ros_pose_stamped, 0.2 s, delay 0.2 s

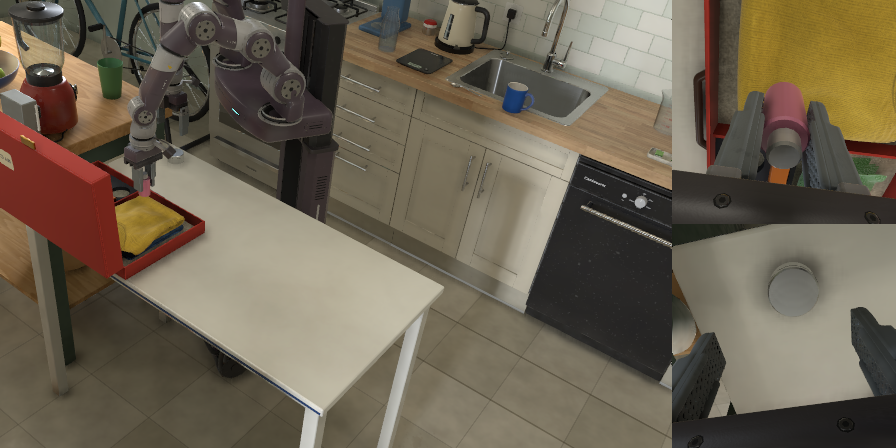R 289 -118 927, -1 0 -100, -43 90 0, 94. L 467 193 931, 1 1 -100, 91 42 2, 31. Base. Camera 905 1857 2048, -45 -68 -58, -87 47 12
right_pose: {position: {x: 0.2887, y: -0.1183, z: 0.9266}, orientation: {x: 0.221, y: -0.975, z: -0.001, w: 0.004}}
right_gripper: {position: 0.0940}
left_pose: {position: {x: 0.4672, y: 0.1927, z: 0.9312}, orientation: {x: 0.537, y: 0.844, z: 0.008, w: 0.002}}
left_gripper: {position: 0.0308}
base: {forward: 0.0000, left: 0.0000, turn_left: 0.000}

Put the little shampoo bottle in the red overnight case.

right_pose: {position: {x: 0.2887, y: -0.1184, z: 0.9267}, orientation: {x: 0.221, y: -0.975, z: 0.000, w: 0.004}}
left_pose: {position: {x: 0.4954, y: 0.1136, z: 0.9291}, orientation: {x: 0.537, y: 0.844, z: 0.006, w: 0.005}}
left_gripper: {position: 0.0251}
